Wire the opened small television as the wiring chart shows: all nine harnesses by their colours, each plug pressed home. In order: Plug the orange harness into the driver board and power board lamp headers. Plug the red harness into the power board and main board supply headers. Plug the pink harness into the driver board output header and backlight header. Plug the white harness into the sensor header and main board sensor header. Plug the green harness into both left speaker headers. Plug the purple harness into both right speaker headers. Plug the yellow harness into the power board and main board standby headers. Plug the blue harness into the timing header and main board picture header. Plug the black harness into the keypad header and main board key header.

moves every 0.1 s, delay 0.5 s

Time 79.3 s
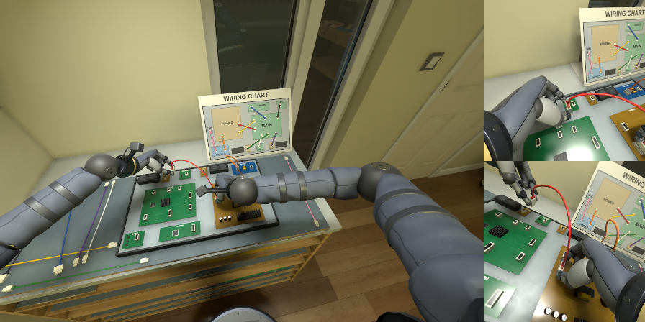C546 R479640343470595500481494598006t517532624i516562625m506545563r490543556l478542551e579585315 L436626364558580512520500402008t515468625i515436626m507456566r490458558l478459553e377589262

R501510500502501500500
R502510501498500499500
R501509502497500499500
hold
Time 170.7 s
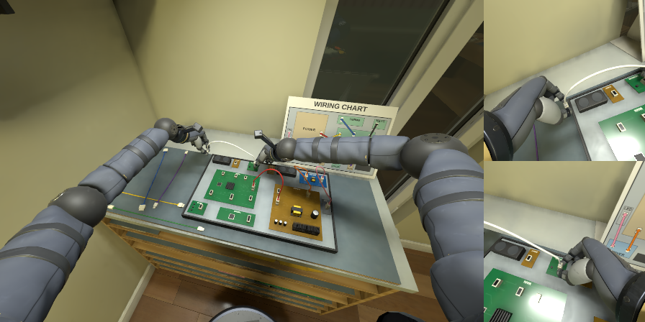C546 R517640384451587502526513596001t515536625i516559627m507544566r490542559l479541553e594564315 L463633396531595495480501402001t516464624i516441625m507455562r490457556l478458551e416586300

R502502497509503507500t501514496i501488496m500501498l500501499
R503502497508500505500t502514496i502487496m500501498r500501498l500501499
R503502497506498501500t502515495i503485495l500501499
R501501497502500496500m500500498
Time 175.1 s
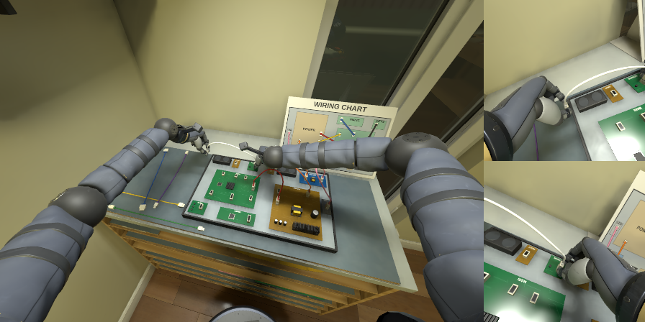C546 R517641384473595515526492596000t517538624i516559627m507545562r490543556l478542551e588565318 L463633396531595495480501402001t515464624i516441625m507455562r490457556l478458551e416587300

R497501502t500498500i499503500
R498499501t500497499i499504499
R499495500t500495499i499505499m500499505r500499502l501498502
R499493500t500495500i500502499m500499504r500498507l500499502
R500495500t499498501m500499507l500498505
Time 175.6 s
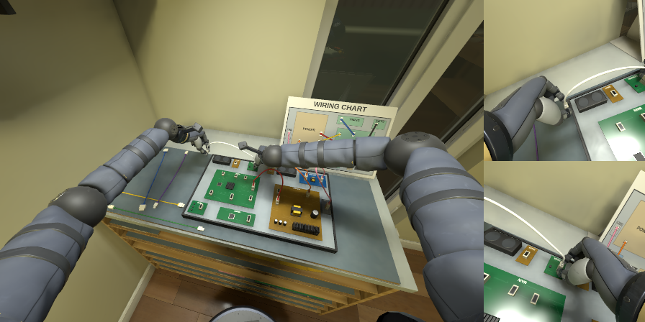C546 R516641384474596514526493596003t516535624i516561627m507545562r490543556l478542551e587565318 L463633396531595495480501402001t515464624i516441625m507455562r490457556l478458551e416586300

Ri500499500m499500504r500499503
Rm499501504r500500502
Rt500504500i500495500m500500505r500500503l501500504
Rt500506500i501494500
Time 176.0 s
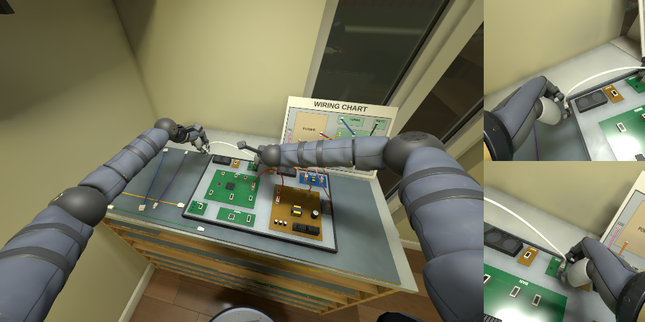C546 R516640384474595514526493596009t516530624i515565626m507544566r490541559l478541553e587564317 L463633396531595495480501402001t515464624i516441625m507455562r490457556l478458551e416586300

Ri501494500
Rt500505500i501494500
Rt500503499i500496499
Rt500508497i501491497m500500498r500500498l500500498
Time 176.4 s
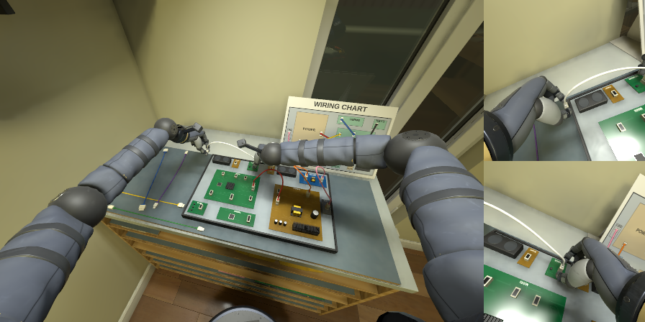C546 R516639384474595514526493596008t515531625i515563626m506544572r490540564l478539557e588564317 L463634396531595495480501402001t515464624i516441625m507455562r490457556l478458551e416586299

Rt501513495i502487495m500500497r500500497
Rm500500497l501500497
Rt501514495i502487495m500500497r500500497
Rm500500497r500500497l501500498
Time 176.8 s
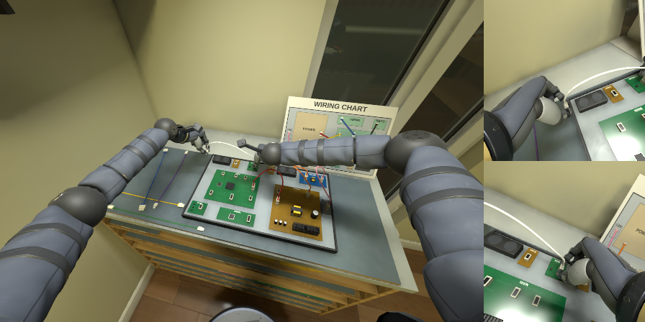C546 R516639384474595514526493596002t515534625i516559627m507544574r490541566l479539560e588564317 L463634396531595495480501402001t515464624i516441625m507455562r490457556l478458551e416586300

Rt501514496m500500497r500500497l500500498
Rm500500497r500500497l500500498
hold
Rm500500497r500501497l500501498
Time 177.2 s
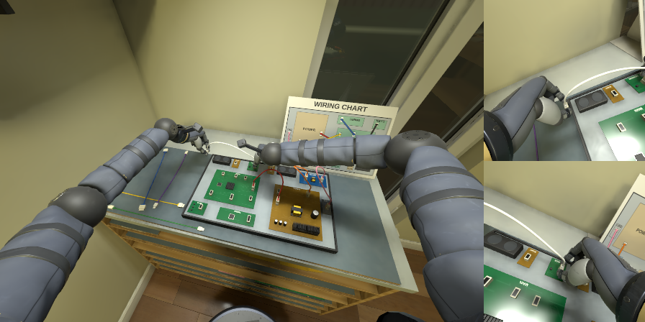C546 R516639384474595514526493596001t515535624i516558626m507544570r490540562l479539556e588564317 L463634396531595495480501402001t515464624i516441625m507455562r490457556l478458551e416586299

hold
Rm500500497l500501498
Rr499501499
hold
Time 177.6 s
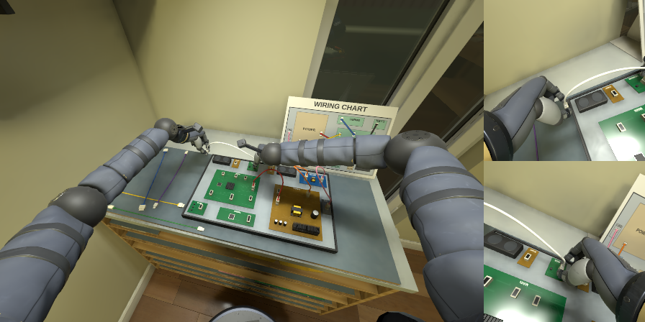C546 R516639384474595514526493596001t515535624i516558626m507544567r490540559l479540554e588564317 L463634396531595495480501402001t515464624i516441625m507455562r490457556l478458551e416586300

Rm500501499r499501499l500501499 Lt502490497
hold
R501500500
hold
hold
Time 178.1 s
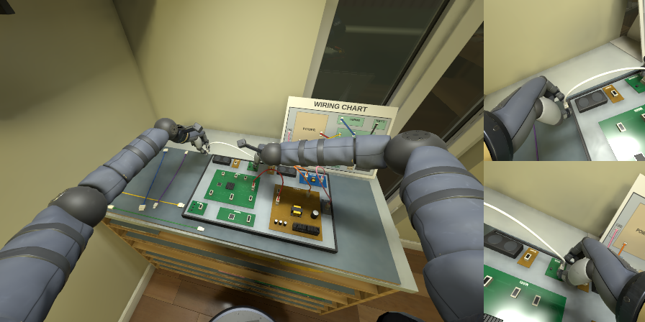C546 R516639384474595514526493596001t515535625i516558626m507544564r490542557l479541552e588564317 L463634396531595495480501402001t515464624i516441625m507455562r490457556l478458551e416586300

hold
R501501499501497500500t502521492i503480492r500501500
R501502499501495500500t503528488i505473488
R502504500497501501500t503529487i505473487
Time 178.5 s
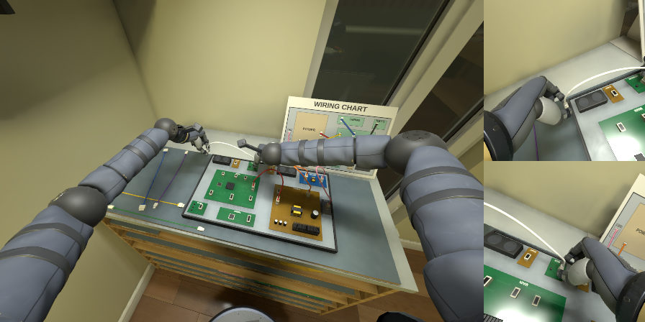C546 R516639384474595514526493596001t515535625i516558626m507545563r490542556l478542551e588564317 L463634396531595495480501402001t516465624i516441625m507455562r490457556l478458551e416586300

R502505501493508502500
R501505500496505500500e495498502
R500506500501498499500i504472486e498499501
hold
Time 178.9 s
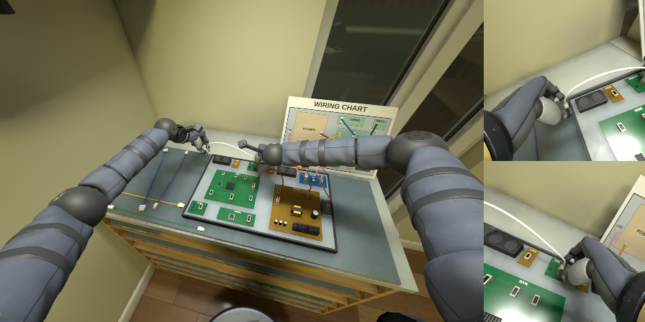C546 R516639384473595514522492597001t515536624i516558626m507545563r490543556l478542551e589564317 L463634396531595495480501402001t516465624i516441625m507455562r490457556l478458551e416586300

hold
hold
hold
R502506499501500499500t504534483i506466481
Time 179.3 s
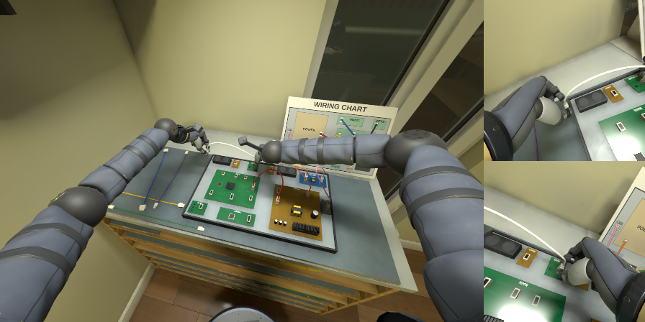C546 R516640384473595512526496596000t516536624i517558626m507545563r490543556l478542551e588564318 L463634396531595495480501402001t516465624i516441625m507455562r490457556l478458551e417587300

R502508499t505535482i507465480
R502509501496500500500i507464479
R502509501492500501500
R502509500497500500500
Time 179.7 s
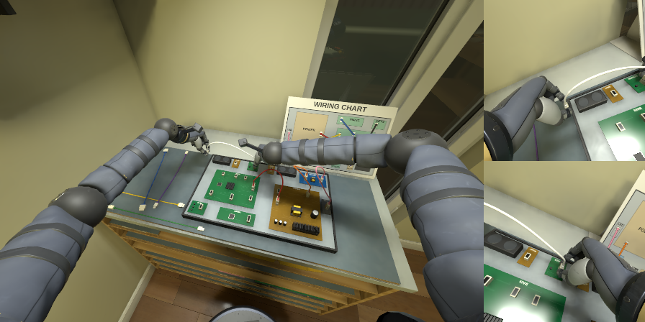C546 R516640384472595512526495597000t516536624i517558626m507545563r490543556l478542551e588563318 L463634396531595495480501402001t516465624i516441625m507455562r490457556l478458551e416587300

R502510498504500498500
R502510499500500499500
R501510501493501501500
R501509501496501500500
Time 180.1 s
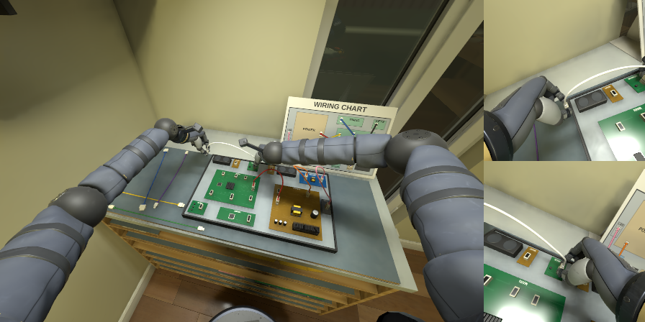C546 R516640385472596509525499597000t517537624i516557626m507545563r490543556l478542551e587563318 L463633396531595495480501402001t516465624i516441625m507455562r490457556l478458551e416587300

R502508499501500499500
R502509499502500499500
Rt502535481
hold
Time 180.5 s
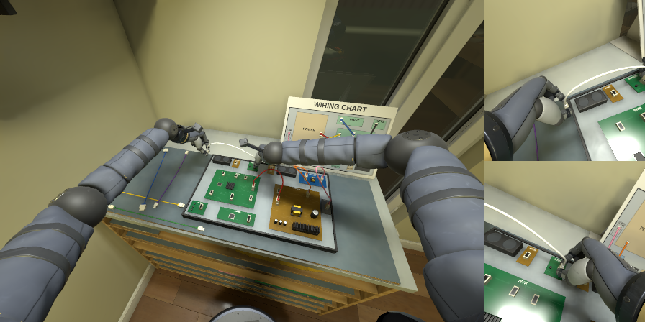C546 R516641385472596508525499597000t517537624i516557626m507545563r490543556l478542551e587564318 L463633396531595495480501402001t516465624i516441625m507455562r490457556l478458551e416587300

hold
R501504500t501519493i504481492
R500500500t500500501i500500501e497495502
R500500500t500499500i499501500 L501500501
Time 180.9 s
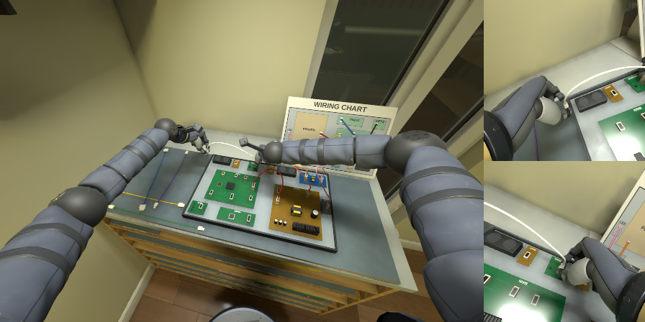C546 R516641385472595510525497597000t517536624i516557625m507545563r490543556l478542551e588564318 L463633396531595495480501402001t516465624i516441625m507455562r490457556l478458551e416587300

R500500500t500498499i497502499 L503498499
R503497499t501498499i499503499 L509494495499500502500t500490498i502512496
R507491498t500493499i498508499m500500502r500499502l500499501 L517490490497500503500
R513486496500498501500t499494500m500499506r500500504l501497503 L526484484496501504500
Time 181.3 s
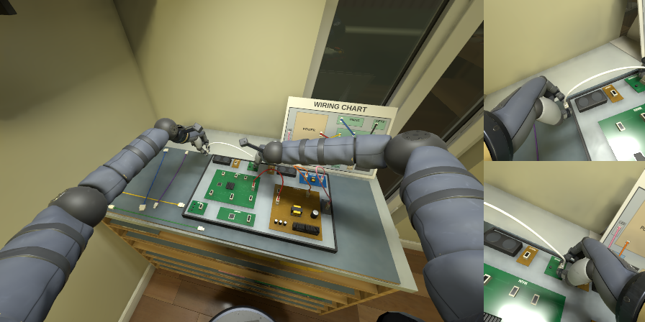C546 R516640384472596510525497597003t517534625i518559627m507545563r490543556l478542551e587563318 L463634396531595495480501402001t516465624i516441625m507455562r490457556l478458551e416586300

R519484494500496501500t498496501i499504500m500499504r500499504l500499504 L532480479496501505500e500490504
R525486493500493501500m500498505r500497504l500499503 L532479476497501504500e498490503
R528491493499490502500m499499504r500498504l500501504 L530483474498500502500
R527495495498487503500i500499500m499499504r500498503 L530495474498500501500t502489496i502511496
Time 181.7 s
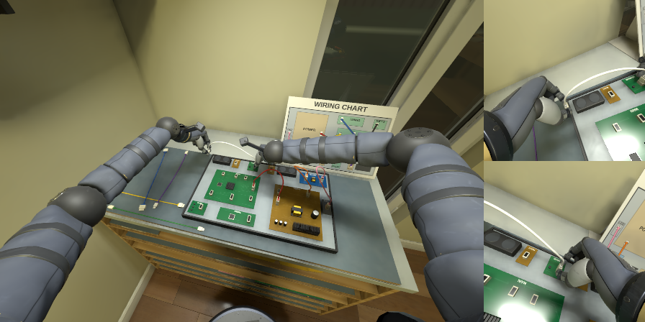C546 R519638383473596510525498597010t517530624i516565625m507545564r490542557l478541552e589562317 L469630393528596492480498402002t515465625i516442625m507455562r490457556l478458551e416586300

R525498496499485503500r500500502 L532506476498501501500
R525499498499485503500m500500502r500500502l500500501 L534517479498501502500
R525500499499485503500 L535525481498500503500
R524501499499487503500m500501502 L533525482498501502500
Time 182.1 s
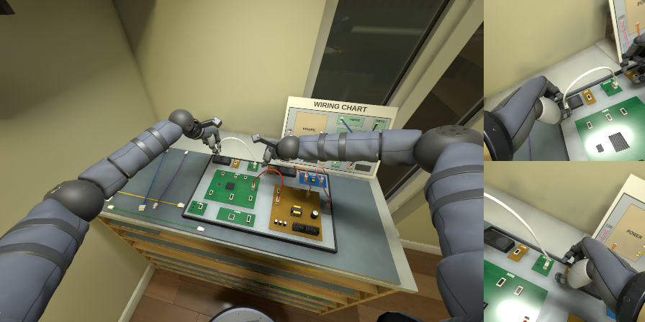C546 R529633380469595505513499599013t515527625i515567625m506543571r490540563l478540557e600557311 L482623382524597489480494402002t515465625i516442625m507455562r490457556l478458551e415583301

R523502499499489502500r500501501l501499501e509495491 L528522484498501502500
R518501500500492501500 L519515489e513505502
R511501500500494501500 L512510494
R505500500 L505503498500500500500
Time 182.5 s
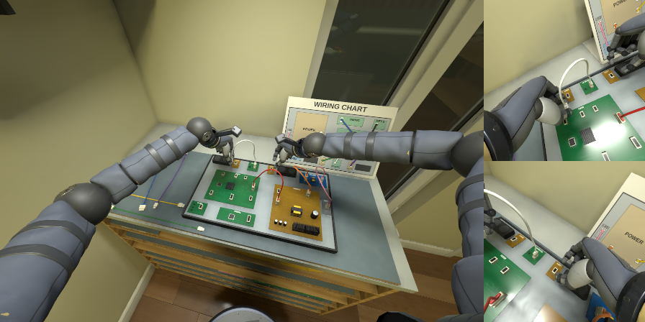C546 R538633379465594497493500600013t515527625i515567625m506542573r490540565l478540558e609554305 L495629374521597486479491403001t516465624i516442625m507455562r490457556l478458551e421587301

L501502498
R500500499
hold
hold
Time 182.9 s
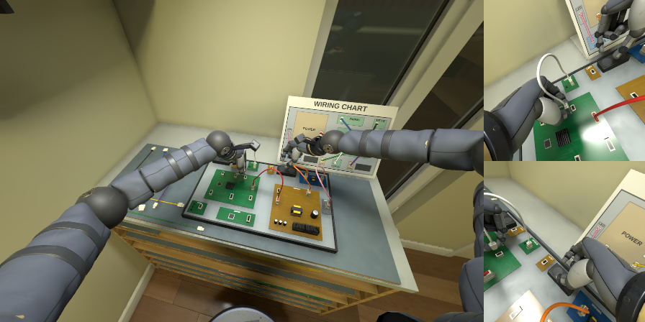C546 R546633379463593492481500598013t515527625i515567625m506543574r490540566l479539559e612553302 L504636369519597484479489403001t516465624i516442625m507455562r490457556l478458551e426589301

hold
hold
L500504500500500502500
L500508499499499504500t502487496i502512496
L500507499
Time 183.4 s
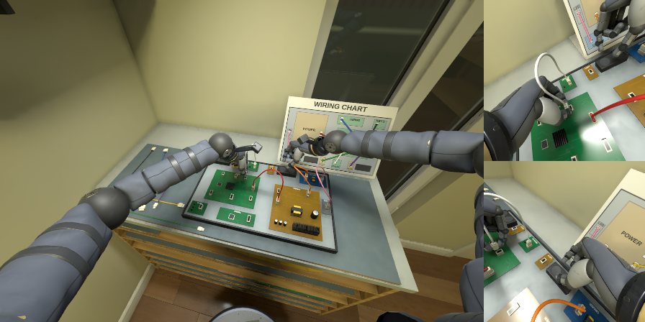C546 R547633379463593492480501598013t515527625i515567625m506543574r490540566l479539559e613553302 L504637369519597484479488403001t516465624i516442625m507455562r490457556l478458551e427590301

L501504500
L502502501t501487496
L503502501501499500500
L503502502502497499500
L502502501502497497500
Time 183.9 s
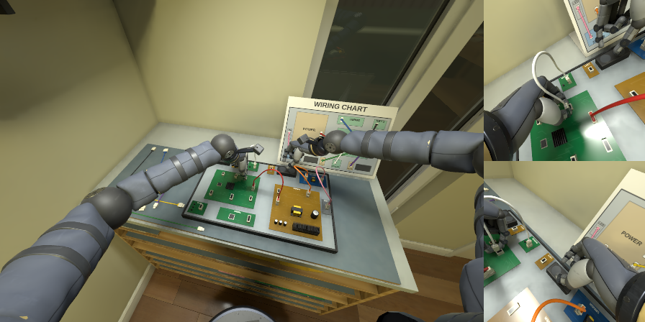C546 R547634379463593492480501598013t515527625i515567625m506543574r490540566l479539559e613553302 L504639368516597483480487403001t516465624i517442625m507455562r490457556l478458551e428590302

L500502500504500494500
L498502500505503492500
L497502499505504490500
L495502499505503490500
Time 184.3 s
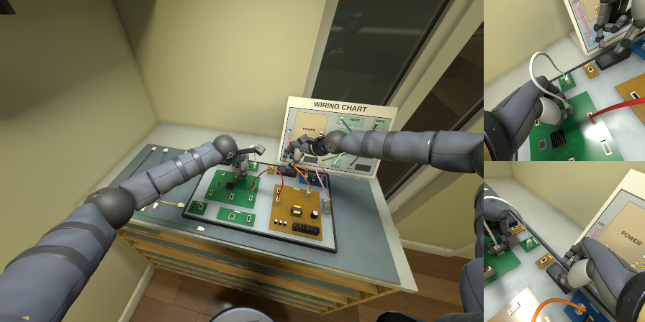C546 R547633379464593492480501598013t515527625i515567625m506543574r490540566l479539559e613553302 L505639369517597485482488402001t516465624i517442625m507455562r490457556l478458551e429590302

L495503499505499491500
L495503498503497493500
L495503498501500496500
L497503499500504499500
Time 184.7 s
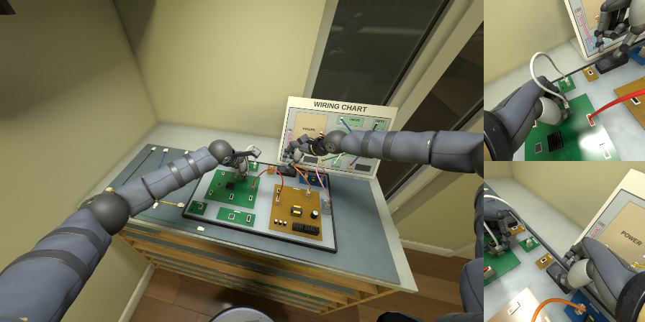C546 R547633379464593492480501598013t515527625i515567625m506543574r490540566l479539559e613553302 L505640369529595491478498402001t516465624i517442625m507455562r490457556l478458551e424594299

L500503500498502503500
L503503501496498506500
L503503500497498505500
hold
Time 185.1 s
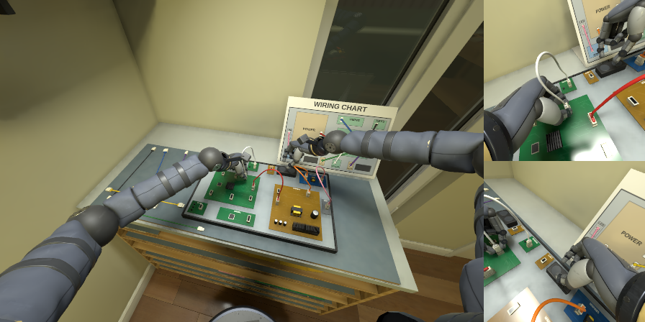C546 R547633379463593492480501598013t515527625i515567625m506543574r490540566l479539559e613553302 L504640369537593495479503402001t516465624i517442625m507455562r490457556l478458551e419598295

hold
R499500501
Lt501485495i502515494m500500501l500500501
L499504499500497500500t503476490i504523489
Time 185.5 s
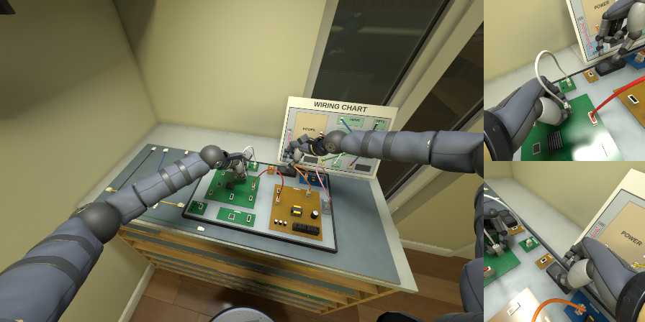C546 R547633379464593492480501598013t515527625i515567625m506543574r490540566l479539559e613553302 L504640369532595492479499402001t516465624i517442625m507455562r490457556l478458551e421596297

L499504499502496500500t503473488i504526487e498502498
L499505498506502499500e493503496
L498506498508508498500l501500500
L498507499504504499500
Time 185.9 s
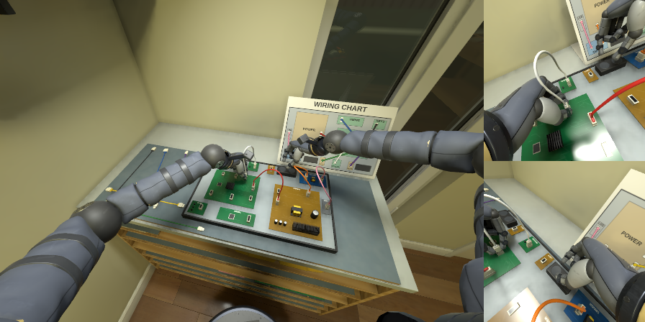C546 R547633379464593492480501598013t515527625i515567625m506543574r490540566l479539559e613553302 L504640369531595492479499402001t516465624i517442625m507455563r490457556l478458551e422596297

L499507500498498501500
L500507500496497502500
hold
hold
